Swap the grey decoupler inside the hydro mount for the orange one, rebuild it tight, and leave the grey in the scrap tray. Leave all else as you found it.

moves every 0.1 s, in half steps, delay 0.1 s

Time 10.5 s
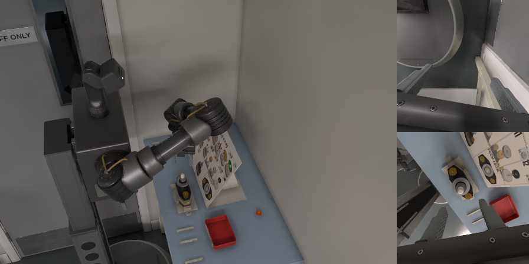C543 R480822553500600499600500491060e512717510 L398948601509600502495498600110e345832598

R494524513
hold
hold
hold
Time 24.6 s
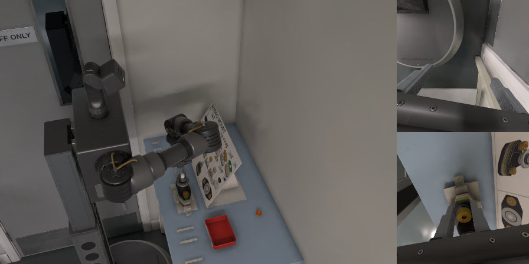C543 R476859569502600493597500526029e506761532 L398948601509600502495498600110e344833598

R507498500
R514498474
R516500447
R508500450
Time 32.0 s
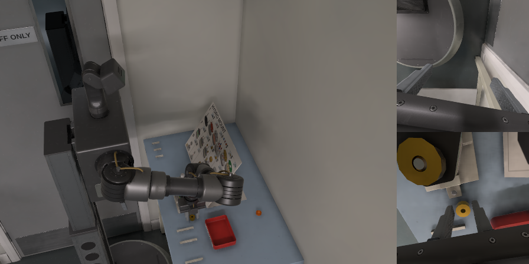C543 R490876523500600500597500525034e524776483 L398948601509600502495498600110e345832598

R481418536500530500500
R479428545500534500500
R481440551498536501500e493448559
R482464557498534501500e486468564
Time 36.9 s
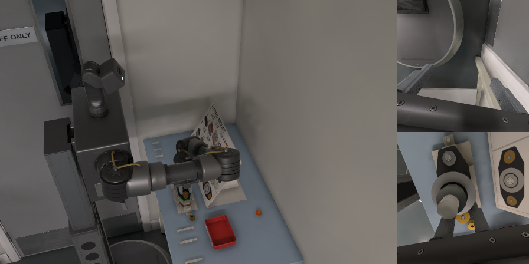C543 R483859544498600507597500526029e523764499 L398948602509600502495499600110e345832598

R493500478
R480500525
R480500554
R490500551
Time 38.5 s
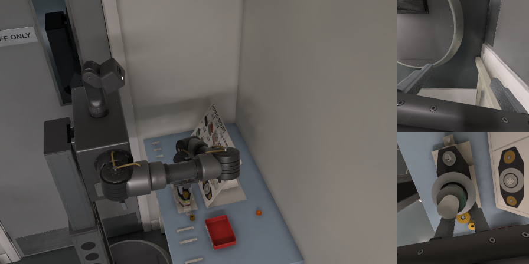C543 R483859544498600507597500526029e523764499 L398948602509600502495499600110e345832598

hold
R500500500
hold
hold
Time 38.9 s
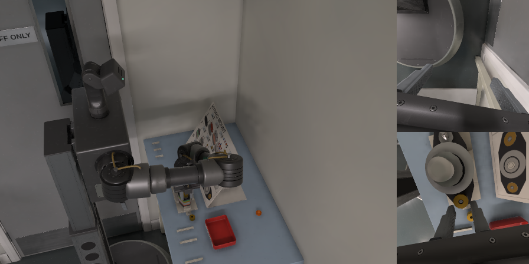C543 R484859538498600508597500526029e525764494 L398948601509600502495498600110e345832598

R496500498
R491500501
R485500529
R484500553
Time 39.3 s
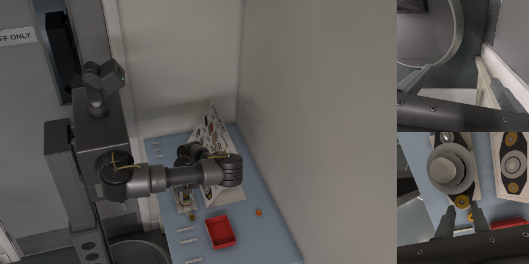C543 R483859538498600508597500526029e524764494 L398948601509600502495498600110e345832598

R494500549
R509500521
R519500478
R518500448e515492450
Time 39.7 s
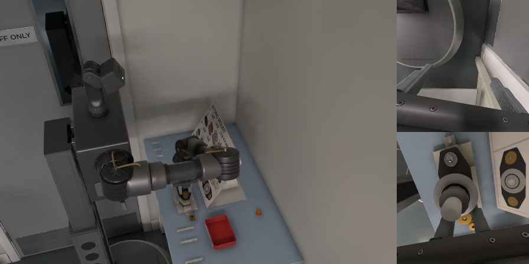C543 R483859545498600507597500526029e523764501 L398948602509600502495499600110e345832598

R510500449
R494500476
R481500522
R480500554
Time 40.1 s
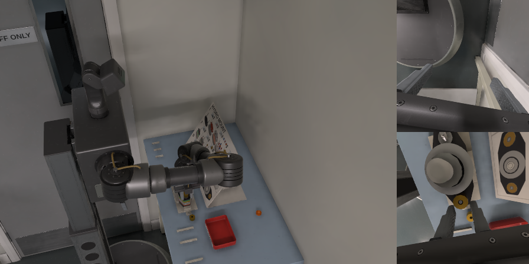C543 R484859537498600508597500526029e524764494 L398948601509600502495498600110e345832598

R492500550
R509500521
R520500475
R520500446
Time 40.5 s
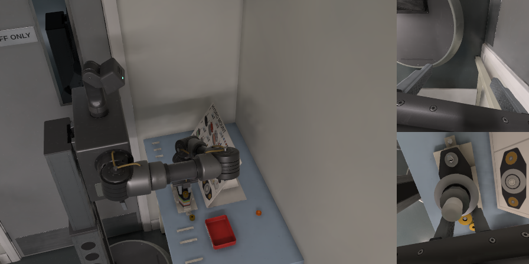C543 R482859546498600507597500526029e523764501 L398948602509600502495499600110e345832598

R510500449
R495500477
R481500522
R480500554e487496556
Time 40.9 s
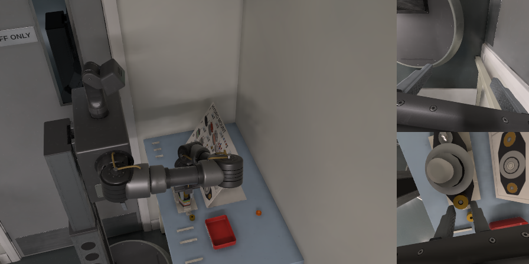C543 R484859537498600508597500526029e525764494 L398948601509600502495498600110e345832598

R492500550
R509500521
R520500475
R520500446
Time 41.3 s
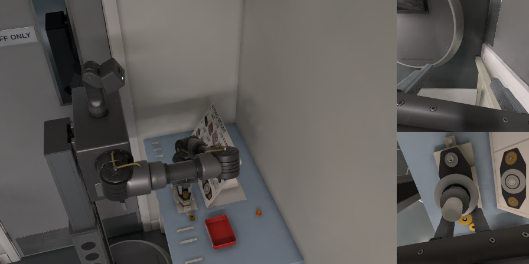C543 R482859546498600507597500526029e523764501 L398948602509600502495499600110e345832598

R508500450
R493500478
R481500522
R482500552
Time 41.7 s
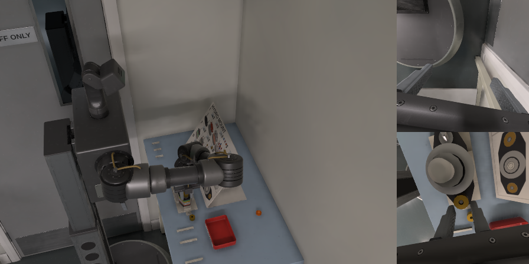C543 R484859537498600508597500526029e524764494 L398948601509600502495498600110e345832598

R492500550
R509500521
R520500475
R520500446
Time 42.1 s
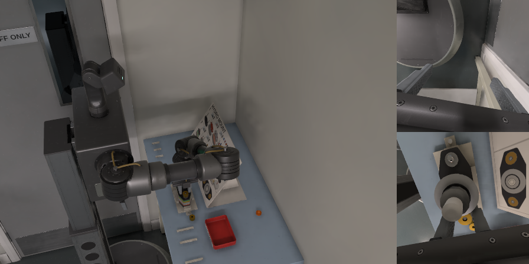C543 R482859546498600507597500526029e523764501 L398948602509600502495499600110e345832598

R510500449e512494459
R493500478e503496493
R481500522e491498534
R480500554
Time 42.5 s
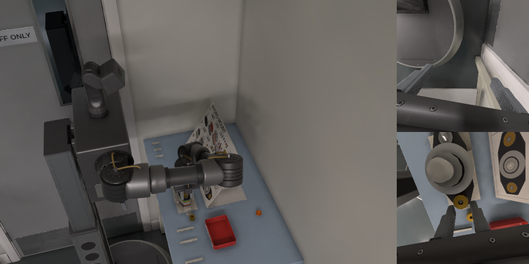C543 R484859537498600508597500526029e524764494 L398948601509600502495498600110e345832598

R492500550
R507500522
R520500475
R520500446
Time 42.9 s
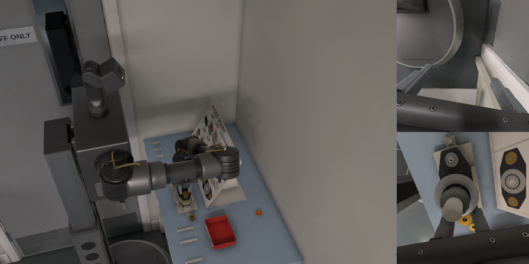C543 R482859546498600507597500526029e523764501 L398948602509600502495499600110e345832598

R508500450
R493500478
R480500525
R480500554
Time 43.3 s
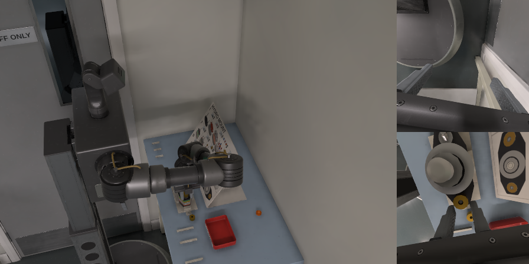C543 R484859537498600508597500526029e524764494 L398948601509600502495498600110e345832598

R491500549
R508500519
R517500475
R515500445e514492452
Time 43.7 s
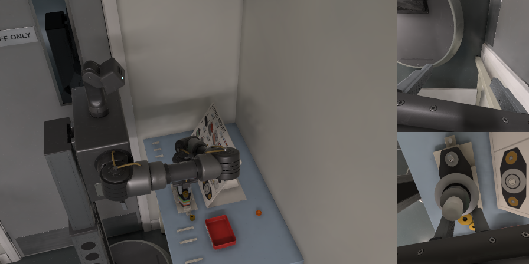C543 R482859545498600507597500526029e523764501 L398948602509600502495499600110e345832598

R509500451
hold
hold
hold
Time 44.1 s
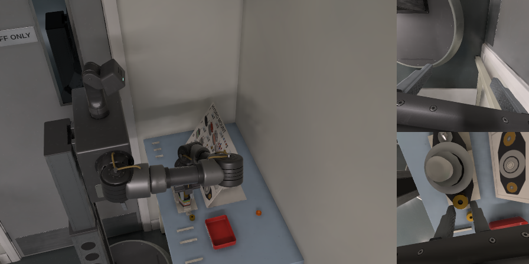C543 R484859537498600508597500526029e525763494 L398948601509600502495498600110e345832598

hold
hold
R501500497
R501500497
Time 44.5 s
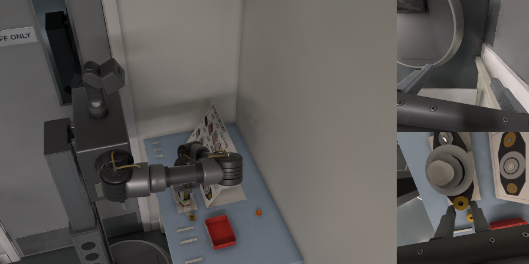C543 R484859538498600507597500526029e525763494 L398948601509600502495498600110e345832598

hold
hold
hold
hold
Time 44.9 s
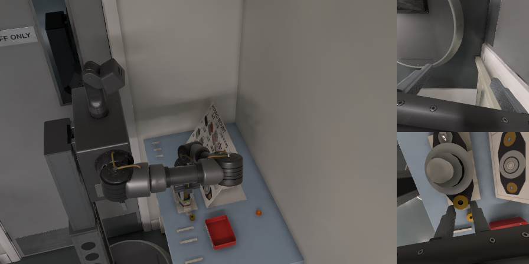C543 R484859538498600507597500526029e525763494 L398948601509600502495498600110e345832598

R494500499
R489500502
R484500527
R483500551
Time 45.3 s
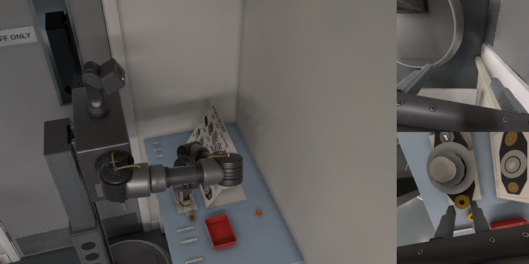C543 R483859537498600508597500526029e524764494 L398948601509600502495498600110e345832598

R492500550
R508500523
R519500478
R520500446
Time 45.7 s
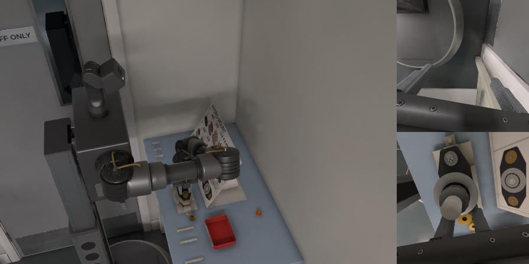C543 R483859545498600507597500526029e523764501 L398948602509600502495499600110e345832598

R507500448
R492500477
R480500525
R481500555
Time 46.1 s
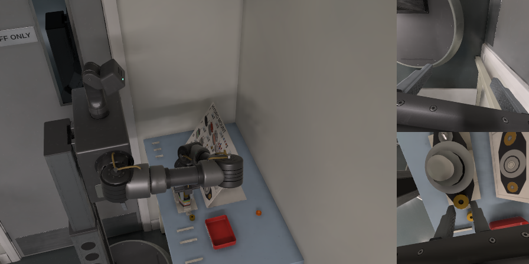C543 R484859537498600508597500526029e524764494 L398948601509600502495498600110e345832598

R492500550
R507498522e498492511
R520498475e511490469
R520500446e516494447
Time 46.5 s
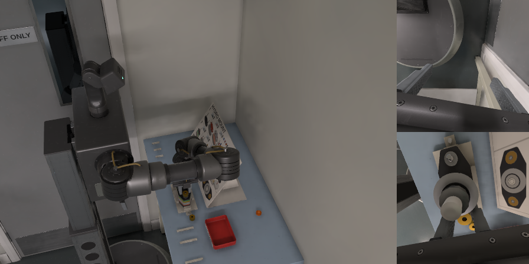C543 R482859545498600507597500526029e523764501 L398948602509600502495499600110e345832598

R506502451e512498459
R490502480
R479500526
R480498554
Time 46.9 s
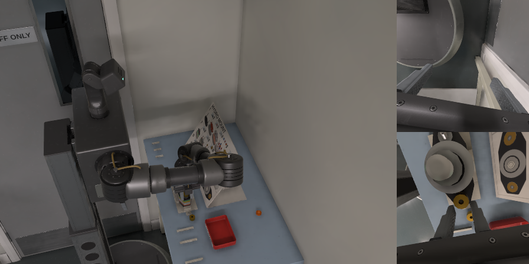C543 R484859537498600508597500526029e524764494 L398948601509600502495498600110e345832598

R493498548
R509500518
R516500473
R513500446500500500500
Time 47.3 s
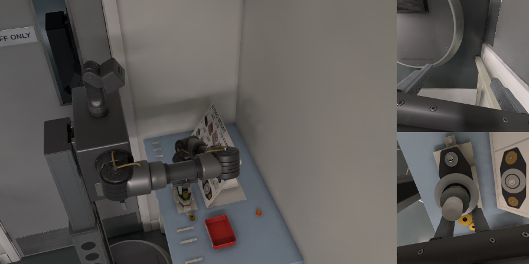C543 R482859545498600507597500526029e523764501 L398948602509600502495499600110e345832598

R505500468492500498500
R494500506485500495500
R492498524488500496500
hold
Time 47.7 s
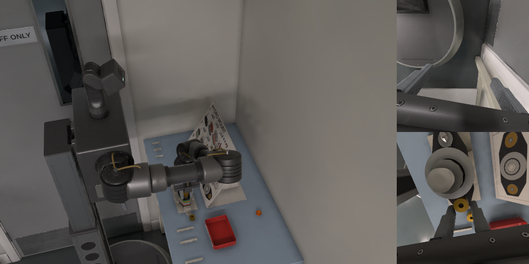C543 R484859539499600503597500526029e523763500 L398948601509600502495498600110e345832598

hold
R501502494500500500484
hold
R500500500
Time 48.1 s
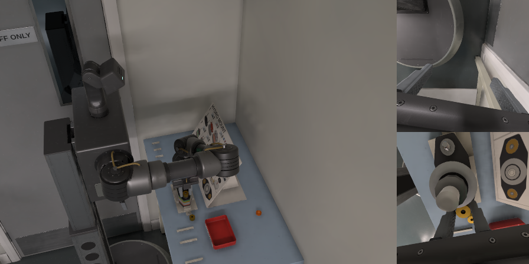C543 R483859541500600500597500526028e522763503 L398948601509600502495498600110e345832598

hold
R498500501500492500500
R500500500500454500500
R500500500500418500500e500486507
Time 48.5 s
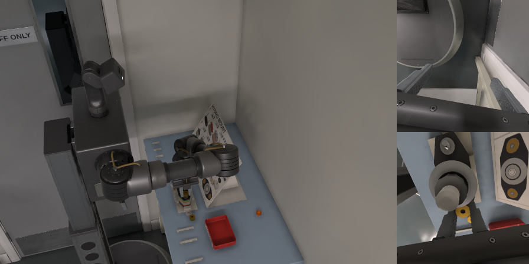C543 R483859541500600500596500528023e522763503 L398948601509600502495498600110e345832598

R500496500500434500500
R500494500500470500500
R500492500
R502494499
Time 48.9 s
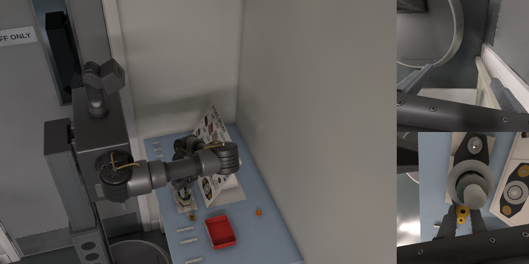C543 R483859541500600500578500563023e522760504 L398948601509600502495498600110e345832598

hold
R500498500
hold
hold
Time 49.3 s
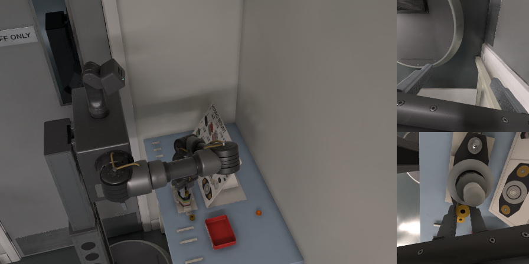C543 R483858541500600500578500563023e522760504 L398948601509600502495498600110e345832598

hold
R499478498
R504462495500502500500
R523476485500514500500
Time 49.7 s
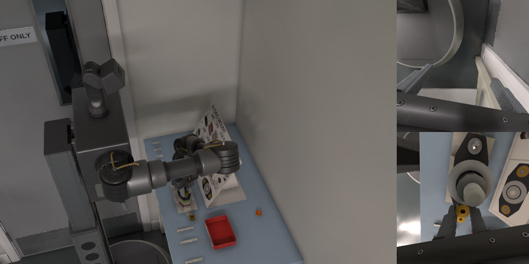C543 R483857541500600500578500563023e522759504 L398948601509600502495498600110e345832598

R544508472498526501500
R559532459500534500500
R564544456500536500500
R563552457500536500500
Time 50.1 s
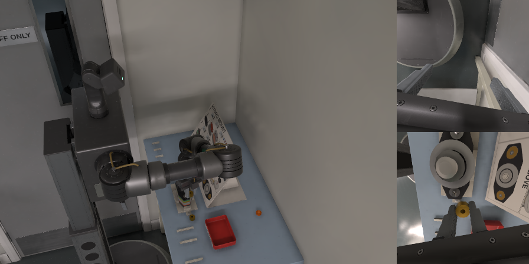C543 R491856536500600500586500551023e525758495 L398948601509600502495498600110e345832598

R558556460500534500500e507534438
R544568469502526499500
R527574480502516499500
R513564491499508498500
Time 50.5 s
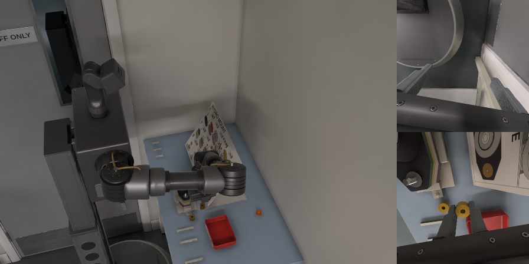C543 R502868529499600500596501530023e526766483 L398948601509600502495498600110e345832598

R503544498
R498522501
R498508501502500499511
hold
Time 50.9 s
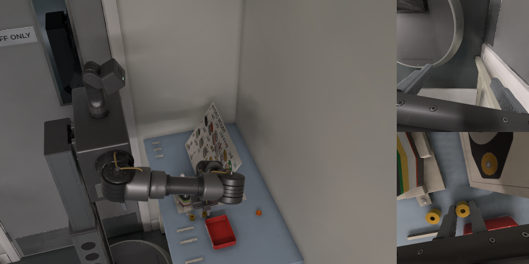C543 R504878527500600499597500526023e525774482 L398948601509600502495498600110e345832598

hold
R500500500
hold
hold
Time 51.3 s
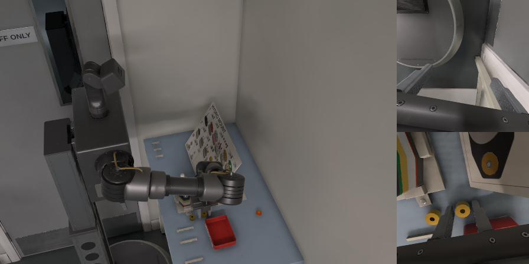C543 R504878527500600500597500526034e525774482 L398948601509600502495498600110e345832598

hold
hold
hold
R487466506512500504507
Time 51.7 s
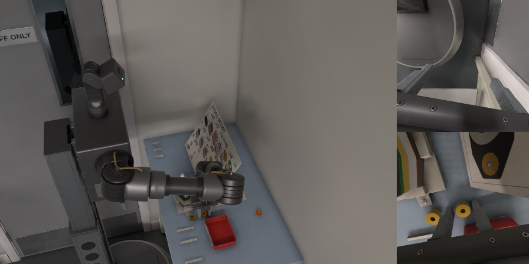C543 R504878527500600500597500526034e525774482 L398948601509600502495498600110e345832598

R472436511526500507522
R455430515534500509500e508470421
R440446518537500509535
R436452523538500511500
